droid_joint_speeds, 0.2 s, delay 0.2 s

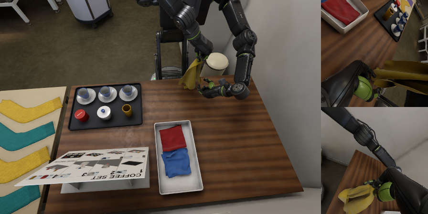R joints 141 13 -138 105 -15 25 142, 431 26 266, 1 0 -100, 31 95 0, 0, tips 6 45 122, 18 45 123, 6 45 63, -10 43 56, -22 41 51. L joints 72 14 -74 39 115 -101 7, 470 71 111, -93 -16 -34, -36 65 67, 18, tips 15 -24 124, 15 -70 125, 6 -43 75, -10 -40 66, -21 -39 60. Torso joints 391. Base. Camera 944 -220 802, -44 5 -90, 9 100 1

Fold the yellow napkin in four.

[0.00, 0.00, 0.00, 0.00, 0.00, 0.00, 0.00, 1.00, 0.000, 0.000, 0.000, 0.000, 0.000, 0.000, 0.000, 0.000, 0.000, 0.000, 0.000, 0.000, 0.000, 0.000, 0.000, 0.03, 0.11, -0.24, 0.24, 0.20, 0.14, 0.03, 0.80, 0.000, 0.000, 0.000, 0.000, 0.000, 0.000, 0.000, 0.000, 0.000, 0.000, 0.000, 0.000, 0.000, 0.000, 0.000, -0.001, 0.000, 0.000, 0.00]
